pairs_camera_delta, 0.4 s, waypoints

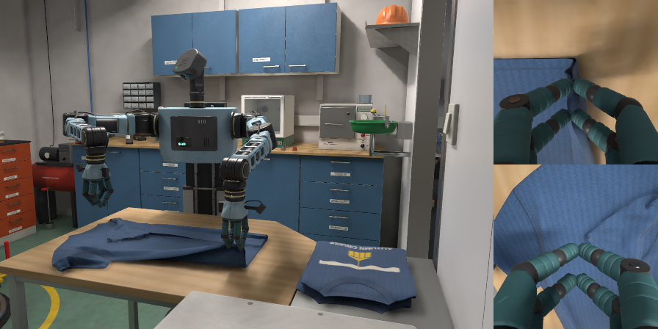R -501 127 1384, 0 99 16, 47 -14 87, 0, tips 19 -4 130, 19 9 131, -19 7 130, -19 -6 130. L -34 232 1200, 0 99 16, -31 15 -94, 0, tips 19 5 130, 19 -10 130, -19 -13 130, -19 3 130. Base. Camera 493, 0 -99 -16

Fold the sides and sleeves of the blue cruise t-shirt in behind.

R: position x=+0 y=+0 z=+0 thumb thumb_x=+0 thumb_y=+1 thumb_z=-1 index index_x=+0 index_y=-4 index_z=-1 middle middle_x=+0 middle_y=-3 middle_z=-1 ring ring_x=+0 ring_y=+3 ring_z=-2 | L: position x=+5 y=-3 z=+16 thumb thumb_x=+0 thumb_y=-11 thumb_z=-6 index index_x=+0 index_y=+18 index_z=-9 middle middle_x=+0 middle_y=+17 middle_z=-8 ring ring_x=+0 ring_y=-17 ring_z=-10 | base forward=+13 left=-2 turn_left=+0.0
